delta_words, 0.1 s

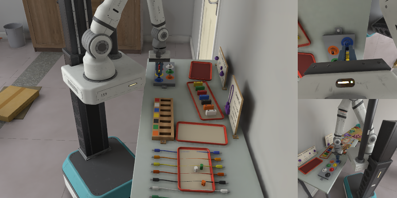R 56 778 1422, 0 100 0, -100 0 1, 9. Base. Camera 846, 0 56 83, 100 0 0

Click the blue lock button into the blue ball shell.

R down 2 near 1 close 9
